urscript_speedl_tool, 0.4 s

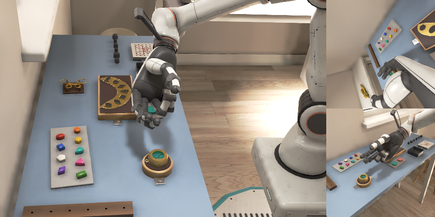R 38 518 758, 30 -7 -95, -52 82 -23, 68, tips 22 21 177, 34 110 178, 9 111 178, -14 57 94, -30 56 85. Base. Camera 684, 4 57 82, 100 -8 0

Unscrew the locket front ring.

speedl(in_tool([0.014, 0.018, 0.030, 0.00, 0.21, 1.10]), a=5)
rq_move(140)
set_thumb([0.000, 0.000, 0.000])
set_index([0.000, -0.007, 0.000])
set_middle([0.000, -0.007, 0.000])
set_ring([0.001, -0.001, -0.003])
set_little([0.000, 0.000, 0.000])
set_base([0.000, 0.000, 0.000])
